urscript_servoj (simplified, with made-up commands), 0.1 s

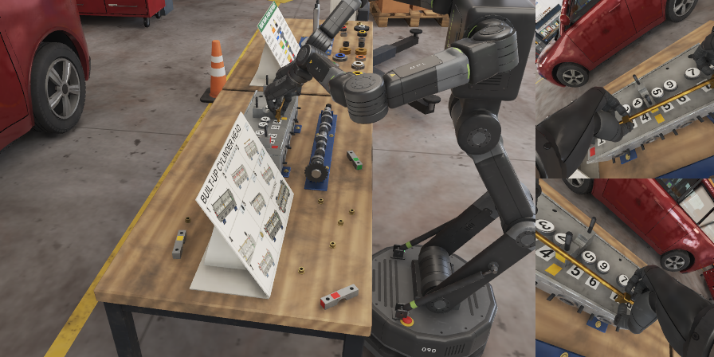R joints 98 30 -125 90 54 -46 84, 570 -150 136, 0 0 -100, 100 0 0, 13, tips 17 27 106, 18 67 108, 7 43 74, -10 40 66, -21 39 59. L joints 72 25 -81 89 43 -69 72, 567 45 170, -1 -14 -99, -100 -2 1, 0, tips 16 -37 124, 16 -59 125, 7 -45 62, -10 -43 56, -22 -42 51. Torso joints 375. Base. Camera 329 1465 860, 16 -82 -55, -98 -18 -1
right: servoj([1.7085, 0.5189, -2.1769, 1.5761, 0.9342, -0.8049, 1.4733])
right: rq_move(221)
right: set_thumb([0.017, 0.027, 0.106])
right: set_index([0.018, 0.067, 0.108])
right: set_middle([0.007, 0.043, 0.074])
right: set_ring([-0.010, 0.040, 0.066])
right: set_little([-0.021, 0.039, 0.059])
left: servoj([1.2649, 0.4378, -1.4212, 1.5447, 0.7484, -1.2021, 1.2554])
left: rq_move(254)
left: set_thumb([0.016, -0.037, 0.124])
left: set_index([0.016, -0.059, 0.125])
left: set_middle([0.007, -0.045, 0.062])
left: set_ring([-0.010, -0.043, 0.056])
left: set_little([-0.022, -0.042, 0.051])
set_torso([0.375])
set_base([0.000, 0.000, 0.0000])

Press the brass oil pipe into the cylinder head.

right: rq_move(240)
right: set_thumb([0.017, 0.032, 0.106])
right: set_index([0.018, 0.062, 0.108])
right: set_middle([0.006, 0.044, 0.073])
right: set_little([-0.022, 0.039, 0.059])
left: servoj([1.2646, 0.4359, -1.4209, 1.5430, 0.7459, -1.2075, 1.2630])
left: rq_move(255)
left: set_thumb([0.022, -0.074, 0.104])
left: set_index([0.023, -0.024, 0.105])
left: set_middle([0.007, -0.045, 0.063])
left: set_little([-0.021, -0.041, 0.051])
set_base([0.000, 0.000, 0.0002])
